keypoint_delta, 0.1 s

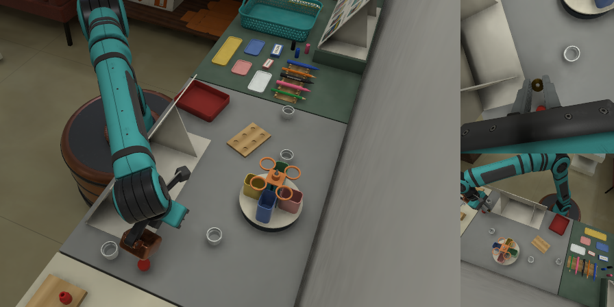R -120 781 447, 12 92 37, 88 7 -46, 20. Base. Camera 932, 2 78 63, 100 -3 0

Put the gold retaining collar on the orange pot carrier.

R573475531511503488479499509 B500500500
